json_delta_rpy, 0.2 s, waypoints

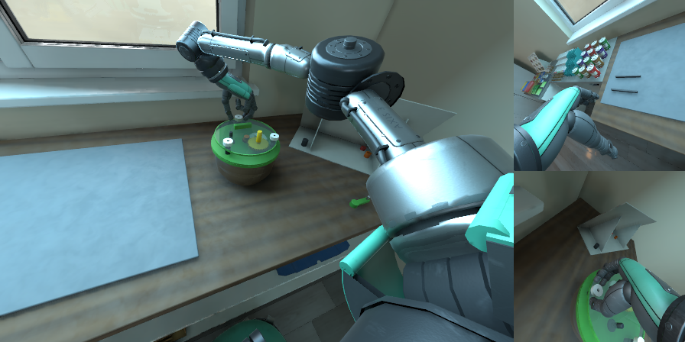R 622 -332 156, -1 -4 -100, -33 -94 4, 30, tips 14 24 124, 24 69 125, 6 69 126, -10 41 59, -22 40 54. L 389 429 212, 0 0 -100, -86 -51 0, 96, tips 15 12 123, 21 -106 124, 4 -106 125, -13 -107 122, -28 -104 102. Base. Head -35 35. Camera 161 -50 448, 54 -47 -70, -56 -82 12

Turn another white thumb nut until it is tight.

{"right": {"position": {"x": 0.8, "y": -0.6, "z": 1.2}, "rotation": {"roll": 0.0, "pitch": 0.0, "yaw": 12.8}, "thumb": {"thumb_x": 0.1, "thumb_y": -0.4, "thumb_z": 0.0}, "index": {"index_x": 0.0, "index_y": 0.2, "index_z": 0.0}, "middle": {"middle_x": 0.0, "middle_y": 0.2, "middle_z": 0.0}, "ring": {"ring_x": 0.0, "ring_y": -2.3, "ring_z": 3.8}, "little": {"little_x": 0.2, "little_y": -1.2, "little_z": 3.7}}, "left": {"position": {"x": -0.2, "y": -0.2, "z": 0.1}}}
